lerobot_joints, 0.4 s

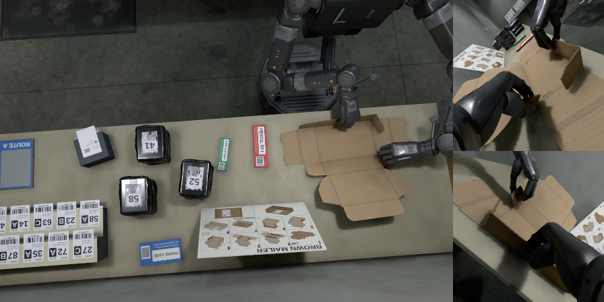R joints 42 14 -53 123 8 -101 48, 430 -4 45, 15 3 -99, 97 20 15, 0, tips 16 38 123, 20 50 125, 3 49 122, -12 46 121, -27 49 109. L joints 80 33 -75 60 120 -72 -74, 573 132 56, 2 -17 -98, 4 98 -17, 12, tips 15 -33 124, 21 -60 125, 4 -61 125, -12 -56 122, -28 -59 109. Torso joints 266. Base. Camera 722 -518 1339, -15 1 -99, 7 100 0
{"right_j1.pos": 41.9, "right_j2.pos": 13.8, "right_j3.pos": -52.9, "right_j4.pos": 123.3, "right_j5.pos": 7.9, "right_j6.pos": -101.3, "right_j7.pos": 48.2, "right_grip.pos": 0, "right_thumb_x.pos": 15.9, "right_thumb_y.pos": 38.2, "right_thumb_z.pos": 122.7, "right_index_x.pos": 20.5, "right_index_y.pos": 50.0, "right_index_z.pos": 124.9, "right_middle_x.pos": 3.3, "right_middle_y.pos": 48.7, "right_middle_z.pos": 122.2, "right_ring_x.pos": -12.0, "right_ring_y.pos": 46.4, "right_ring_z.pos": 121.4, "right_little_x.pos": -27.1, "right_little_y.pos": 48.6, "right_little_z.pos": 109.2, "left_j1.pos": 79.8, "left_j2.pos": 32.5, "left_j3.pos": -74.8, "left_j4.pos": 60.3, "left_j5.pos": 119.9, "left_j6.pos": -72.4, "left_j7.pos": -73.6, "left_grip.pos": 12, "left_thumb_x.pos": 15.3, "left_thumb_y.pos": -33.5, "left_thumb_z.pos": 124.3, "left_index_x.pos": 21.1, "left_index_y.pos": -59.7, "left_index_z.pos": 125.4, "left_middle_x.pos": 4.4, "left_middle_y.pos": -60.7, "left_middle_z.pos": 125.1, "left_ring_x.pos": -12.3, "left_ring_y.pos": -55.8, "left_ring_z.pos": 122.1, "left_little_x.pos": -27.8, "left_little_y.pos": -59.3, "left_little_z.pos": 109.0, "t1.pos": 266.2, "forward.pos": 0.0, "left.pos": 0.0, "turn_left.pos": 0.0}

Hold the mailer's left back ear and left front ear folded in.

{"right_j1.pos": 41.5, "right_j2.pos": 14.0, "right_j3.pos": -53.2, "right_j4.pos": 122.8, "right_j5.pos": 7.8, "right_j6.pos": -100.8, "right_j7.pos": 48.4, "right_grip.pos": 0, "right_thumb_x.pos": 20.2, "right_thumb_y.pos": 75.3, "right_thumb_z.pos": 101.5, "right_index_x.pos": 18.5, "right_index_y.pos": 26.3, "right_index_z.pos": 112.0, "right_middle_x.pos": 4.6, "right_middle_y.pos": 41.8, "right_middle_z.pos": 118.3, "right_ring_x.pos": -10.9, "right_ring_y.pos": 41.3, "right_ring_z.pos": 118.9, "right_little_x.pos": -27.0, "right_little_y.pos": 48.5, "right_little_z.pos": 109.2, "left_j1.pos": 80.8, "left_j2.pos": 32.1, "left_j3.pos": -75.8, "left_j4.pos": 61.5, "left_j5.pos": 118.2, "left_j6.pos": -72.1, "left_j7.pos": -71.6, "left_grip.pos": 2, "left_thumb_x.pos": 15.3, "left_thumb_y.pos": -34.5, "left_thumb_z.pos": 124.6, "left_index_x.pos": 21.1, "left_index_y.pos": -51.7, "left_index_z.pos": 125.5, "left_middle_x.pos": 4.4, "left_middle_y.pos": -52.8, "left_middle_z.pos": 125.1, "left_ring_x.pos": -12.5, "left_ring_y.pos": -53.2, "left_ring_z.pos": 120.7, "left_little_x.pos": -27.8, "left_little_y.pos": -52.7, "left_little_z.pos": 109.0, "t1.pos": 265.9, "forward.pos": 0.0, "left.pos": 0.1, "turn_left.pos": 0.0}
